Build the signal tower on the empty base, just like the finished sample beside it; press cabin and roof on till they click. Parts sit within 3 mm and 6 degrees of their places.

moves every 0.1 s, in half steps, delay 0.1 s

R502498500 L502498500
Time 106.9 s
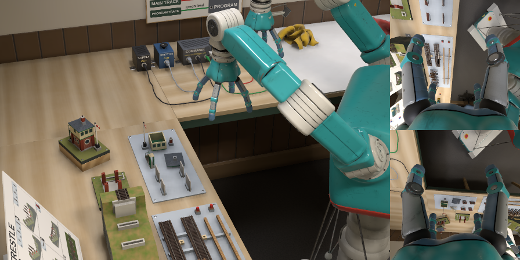C534 R543699645500600500462500407126t500427623i572500623m500572623r428500623e601667683 L514699572499600500538501592126t500573623i573500623m500427623r427500623e557670518

Ri502500499r498500499
Ri509500496r491500496
Ri512500494r488500494
Ri520500488r480500488
hold
Ri512500491r488500491
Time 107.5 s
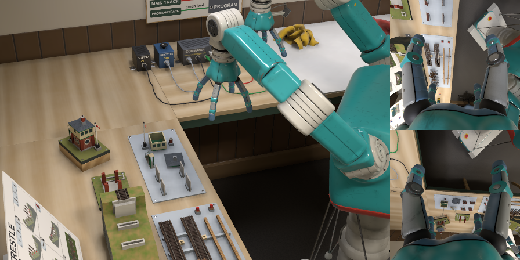C534 R543699645500600500462500407126t500427623i588500615m500572623r412500615e601667683 L514699572499600500538501592126t500573623i573500623m500427623r427500623e557670518

hold
hold
R502496498500502500500t500501500m500499500
R502496498500514500500t500509500m500491500
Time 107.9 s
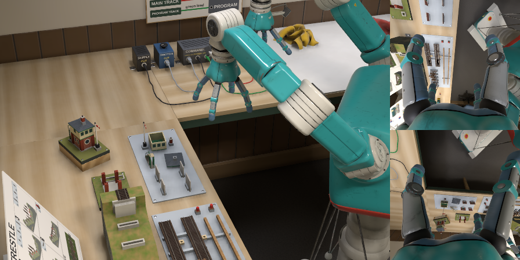C534 R543699645500600500462500407126t500427623i596500609m500572623r404500609e601667682 L514699572499600500538501592126t500573623i573500623m500427623r427500623e557670518

R502496500500528500500t500512500m500488500
R502496500500548500500t500511500m500489500
R502496500500564502500t500508499m500490499
R502496498500576502500t500506500m500489500e500500500
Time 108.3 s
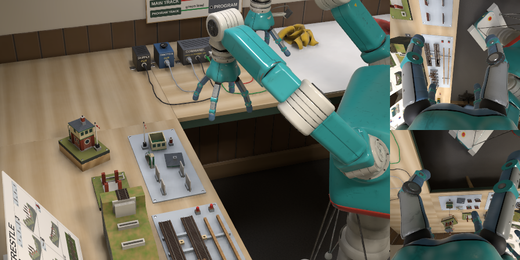C534 R543698645500600499439499421107t500440623i596500609m500560624r404500609e602666682 L514699573499600500538501592126t500573623i573500623m500427623r427500623e557670518

R502494500500584500500t500505500m500489500
R500496500500588500500t500506500m500488500e496502500
R502496498500588500500t500507500m500489500
R504496500500588500500t500508500m500489500
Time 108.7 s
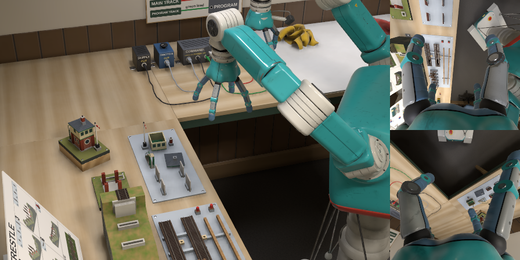C534 R543698645499600500404499472087t500447623i596500609m500547623r404500609e602666682 L514699572499600500538501592126t500573623i573500623m500427623r427500623e557670518

R502496500500586500500t500508500m500488500e498502500
R502496498500582500500t500508500m500488500
R500498500500576500500t500507500m500488500
R502494500502564502500t500511500m500487500e498502502
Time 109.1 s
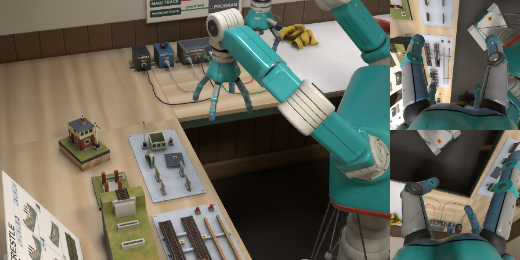C534 R543698645500600500406500533064t500457623i596500609m500534624r404500609e602666681 L514699573499600500538501592126t500573623i573500623m500427623r427500623e557670518

R502494498500550502500t500512500m500487500
R502498500500528500500t500512500m500494500
R502498500500510500500t500513500m500494500
Rt500513500m500496500 L502496498
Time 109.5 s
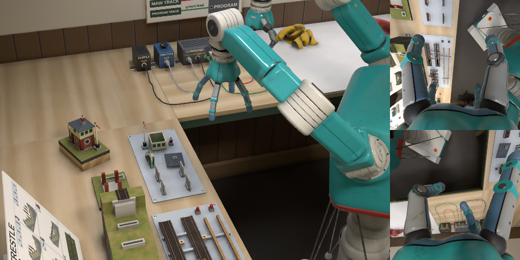C534 R543698645499600500420499560039t500470623i596500609m500522624r404500609e601667681 L514699573499600500538501592126t500573623i573500623m500427623r427500623e557670518

R502496500t500504498m500491497
Rt500514493i498500502m500476487r502500502
Rt500504499i500500499m500494498r500500499
R504496500t500513495i498500501m500486492r502500501
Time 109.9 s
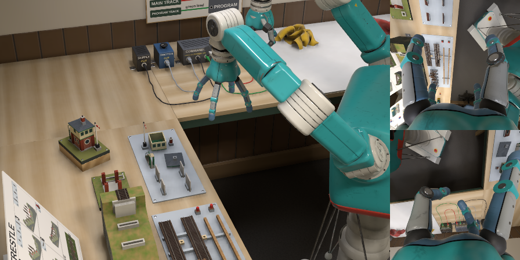C534 R543698645499600500420499560011t500483620i595500609m500508618r405500609e601666682 L514699572499600500538501592126t500573623i573500623m500427623r427500623e557670518

R504494500t500495504i501500499m500512506r499500499
Rt500496503
Ri502500498m500513506r498500498
Ri503500497r497500497
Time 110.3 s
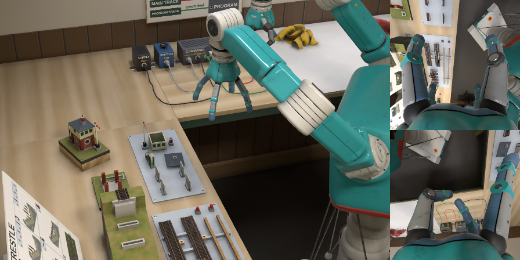C534 R543697645499600500420499560018t500483623i593500611m500514622r407500611e602666682 L514699572499600500538501592126t500573623i573500623m500427623r427500623e557670518

Ri503500497r497500497
Ri503500497r497500497 B501500502
B502500508
B504500518
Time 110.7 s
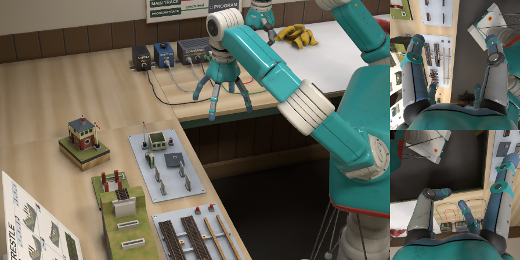C534 R543697645499600500420499560023t500482623i592500612m500518623r408500612e601666682 L514699572499600500538501593126t500573623i573500623m500427623r427500623e557670518

B507501528
R502496496 B510502537
L500498498 B512503543
R498500498 B515504549
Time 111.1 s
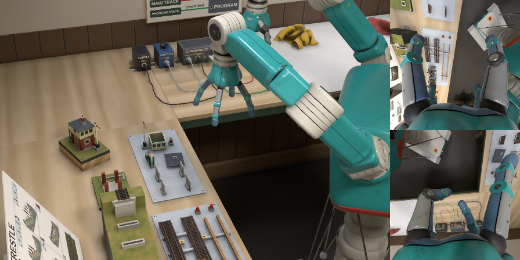C534 R537697638499600500415499552023t500482623i592500612m500518623r408500612e590666679 L516699563499600499529501596126t500573623i573500623m500427623r427500623e564670512

L502498498 B517506554
B518508555
B519510553
B521512555
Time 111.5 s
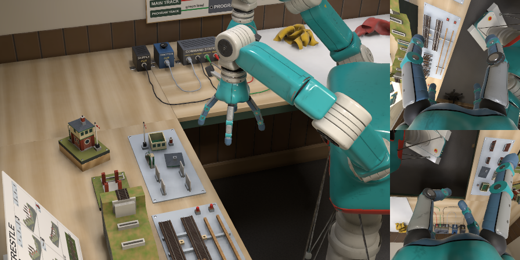C534 R526697620499600500406499534023t500482623i592500612m500518623r408500612e568666671 L521699542499600499509501600126t500573623i573500623m500427623r427500623e579670502

B522515557
R500498498 B522517561
L500498498 B521519561
B521522559
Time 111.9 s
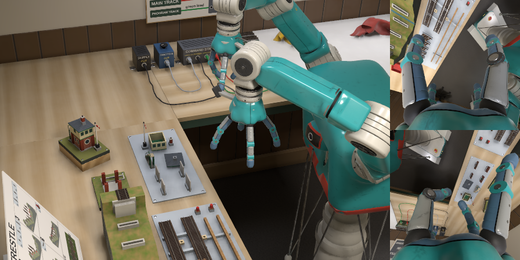C534 R516697598499600500401499511023t500482623i592500612m500518623r408500612e545666657 L529699521500600499485501599126t500573623i573500623m500427623r427500623e596670496

B520525557
R500498498 B520527558
B519530554
B518532549
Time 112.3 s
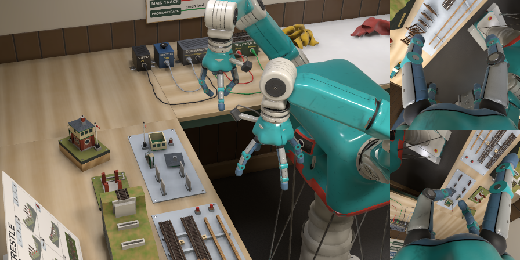C534 R512697574499600500401499487023t500482623i592500612m500518623r408500612e527667639 L542699502500600499463501593126t500573623i573500623m500427623r427500623e612670493

B516535544
B516537538
B515539531
B515541525
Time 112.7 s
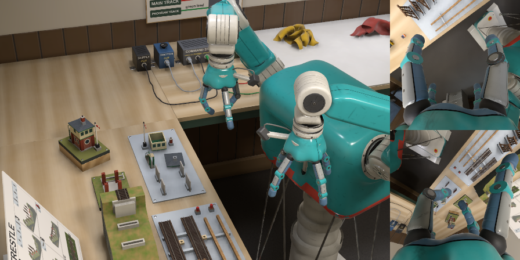C534 R513697555499600500405499469023t500482623i592500612m500518623r408500612e516667622 L557699490500600499446501584126t500573623i573500623m500427623r427500623e626670495

B515542517
B513543508
R500498502 B511544499
L502496504 B509545490
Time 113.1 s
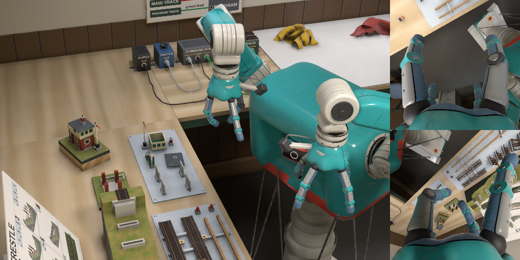C534 R515697545499600500409499459023t500482623i592500612m500518623r408500612e511667613 L565699485500600499437501578126t500573623i573500623m500427623r427500623e633670496

R502496504
hold
hold
hold
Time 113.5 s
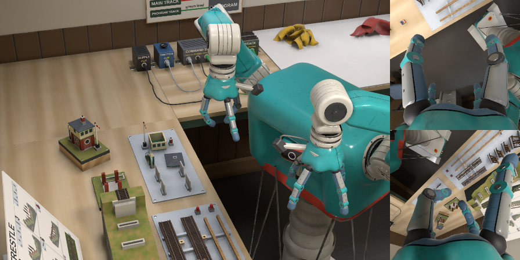C534 R512697547499600499407499462023t500482623i592500612m500518623r408500612e511666616 L560699485500600499440501580126t500573623i573500623m500427623r427500623e628670494

hold
hold
hold
hold
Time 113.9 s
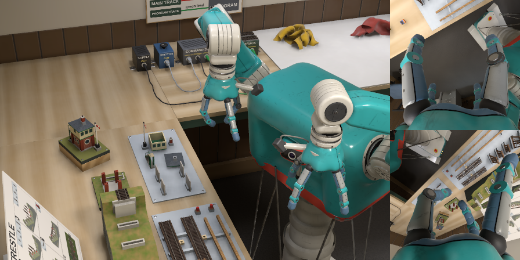C534 R513697546499600500408499461023t500482623i592500612m500518623r408500612e511666615 L561699485500600499439501579126t500573623i573500623m500427623r427500623e630670495

hold
hold
R491510513 B500500500
R479522527500502500500
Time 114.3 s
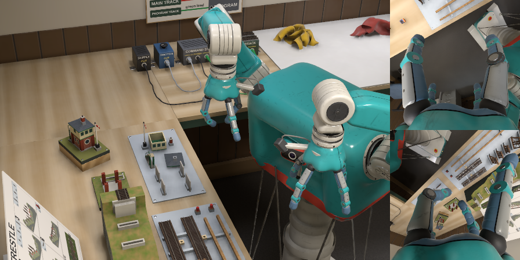C534 R513697546499600500408499461023t500482623i592500612m500518623r408500612e510666616 L561699485500600499439501580126t500573623i573500623m500427623r427500623e630670495

R470538546
R447548559500506500500 L492498504500502500500
R434564570500510498500e438500581
R442564575500508500500e446504581
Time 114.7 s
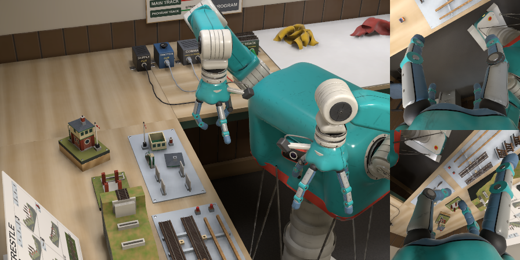C534 R504707557500600500407500464023t500482623i592500612m500518623r408500612e498666631 L561700485500600500440501580126t500573623i573500623m500427623r427500623e629670495

R446564575500508500500e450512577 L510494501
R442568569500508500500e452518571 L506496500
R436570569500508500500e456524568 L504498498500498500500
R440566571500508500500e462526568
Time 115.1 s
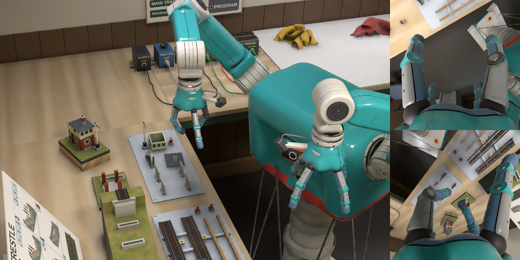C534 R490722572500600499405500470023t500482623i592500612m500518623r408500612e488669647 L561699485500600500440500580126t500573623i573500623m500427623r427500623e630670495

R440568573502510500500e463530566
R440570571500510500500e467532564
R445580565500508500500e469536556
R455586556500506500500e472536544
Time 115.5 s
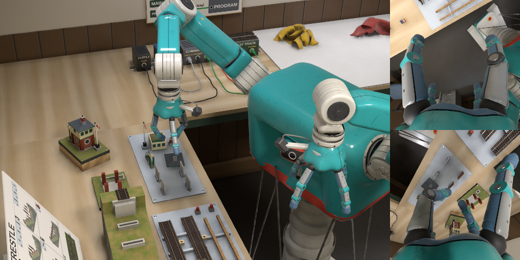C534 R477738587500600499403500477023t500482623i592500612m500518623r408500612e480676661 L562699485500600499439500579126t500573623i573500623m500427623r427500623e630670495

R468588540500506500500e475534525
R481586525500506500500e478530507
R491576513e482526495
R496562506e485520489
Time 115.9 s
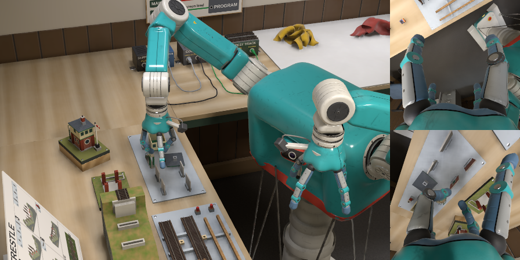C534 R471758595500600500402500481023t500482623i592500612m500518623r408500612e476683664 L562699485500600499439500579126t500573623i573500623m500427623r427500623e630670495

R500546502
R502530500
R502514502
hold
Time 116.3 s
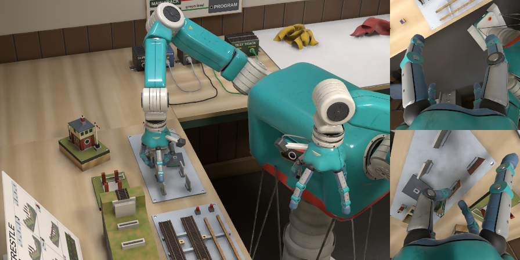C534 R470767595500600500402500481023t500482623i592500612m500518623r408500612e474685662 L562699485500600499439500579126t500573623i573500623m500427623r427500623e630670495

hold
hold
hold
R500508504t500505500i504500496m500495500r496500496
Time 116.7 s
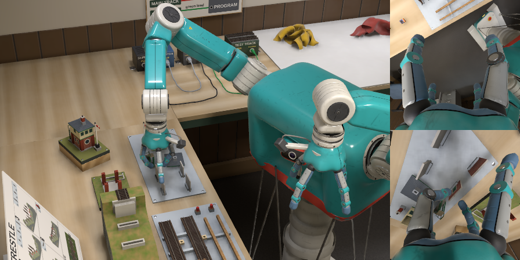C534 R470767595500600500402500481023t500482623i592500612m500518623r408500612e474685662 L562699485500600499439500579126t500573623i573500623m500427623r427500623e630670495

R500518506
R500520506t500505500m500495500
R500514502t500505500m500495500
R502508500t500505500m500495500
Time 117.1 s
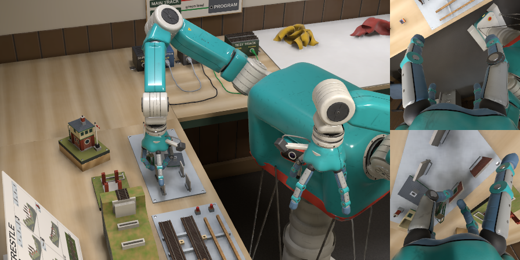C534 R470771596500600500402500481013t500487623i592500612m500513623r408500612e473687662 L562699485500600499439500579126t500573623i573500623m500427623r427500623e630670495

Rt500505500m500495500
R500498502t500505500m500495500
Rt500505500m500494500
Rt500505500m500494500
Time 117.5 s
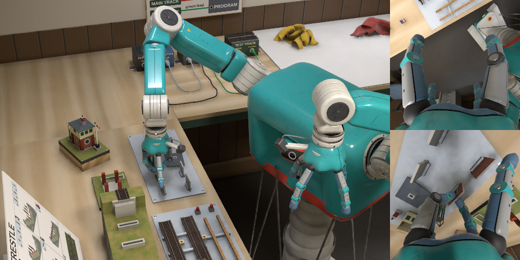C534 R470772596500600500402500481002t500493623i592500612m500508624r408500612e473687662 L562699485500600499439500579126t500573623i573500623m500427623r427500623e630670495

Rt500502498m500495497
Rt500506495i502500498m500489492r498500498
Rt500511492i499500501m500484488r501500501
R502496500i497500503r503500503
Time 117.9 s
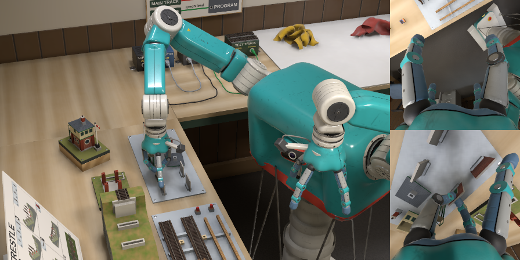C534 R470772596500600500402500481000t500494623i592500613m500506623r408500613e473687662 L562699485500600499439500579126t500573623i573500623m500427623r427500623e630670495

R502486500i496500503m500485491r504500503
R500472500i496500503m500486491r504500503
R492454496i496500503r504500503
R480442491500496500500
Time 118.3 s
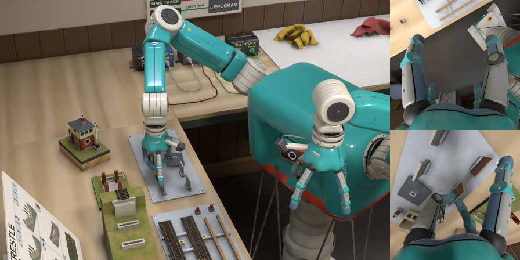C534 R470768596500600500402500481000t500494622i587500616m500506622r413500616e473686663 L562699485500600499439500579126t500573623i573500623m500427623r427500623e630670495

R453448476500492500500e503494482
R426462464500490500500e496502462
R418476458500490500500 L500498500
R422484462500492500500
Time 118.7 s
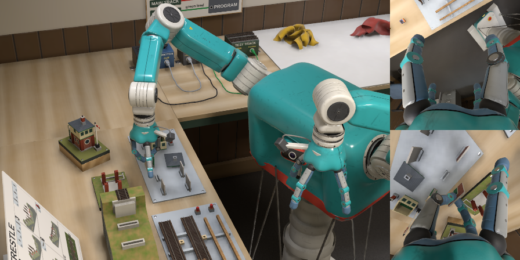C534 R458759590500600500403500476000t500494622i585500618m500506622r415500618e473686657 L562699485500600499439500579126t500573623i573500623m500427623r427500623e630670495

R436488469500494500500
R451492475500496502500
R467496482
R480500491
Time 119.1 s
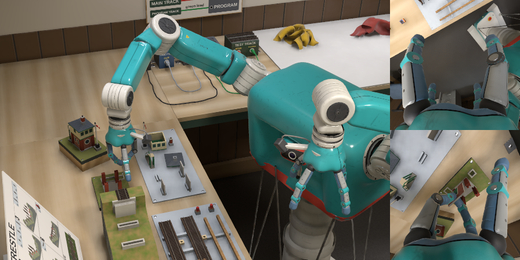C534 R445757583500600500404500472000t500494622i585500618m500506622r415500618e471690649 L562699485500600499439500579126t500573623i573500623m500427623r427500623e630670495

R492500496
hold
hold
hold
